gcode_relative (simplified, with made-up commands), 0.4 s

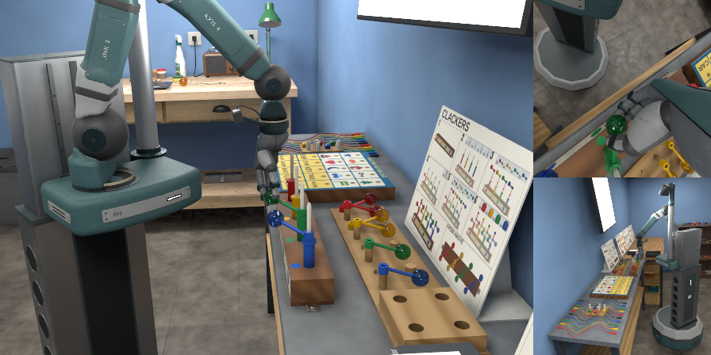R 311 252 139, 54 -26 -80, -72 34 -60, 25, tips 15 26 124, 24 67 125, 6 65 125. Base. Camera 1101 -461 541, -71 63 -32, 67 74 -2

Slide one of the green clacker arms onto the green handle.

G91 G1 X0.0 Y0.0 Z0.0 A0.0 B0.0 C0.0 S12.3
M100 (thumb) -1.5 -27.0 8.2
M100 (index) 2.1 15.7 4.1
M100 (middle) 0.2 11.8 4.2
